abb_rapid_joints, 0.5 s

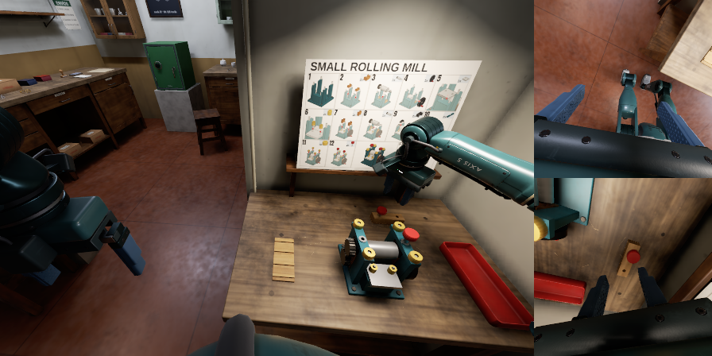R joints 68 63 -65 87 -111 95 -89, 500 -439 151, 6 -17 -98, 94 34 0, 45. L joints 142 61 -124 138 -64 82 -112, 290 221 270, -1 0 -100, 0 -100 0, 110. Torso joints 431. Base. Camera 115 -10 552, 78 -9 -61, -12 -99 0
T_ROB_R: MoveAbsJ [68.1,62.6,-65.0,86.6,-110.6,94.6,-89.2], vmax, fine, tool0;
T_ROB_R: g_MoveTo 45.3;
T_ROB_L: MoveAbsJ [142.0,60.7,-124.1,137.6,-64.3,82.2,-112.3], vmax, fine, tool0;
T_ROB_L: g_MoveTo 110.0;
Set_torso [431.0];
Set_base [0.0,0.0,0.0];

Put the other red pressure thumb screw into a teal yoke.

T_ROB_R: MoveAbsJ [63.2,65.4,-67.4,87.1,-110.7,78.9,-129.5], vmax, fine, tool0;
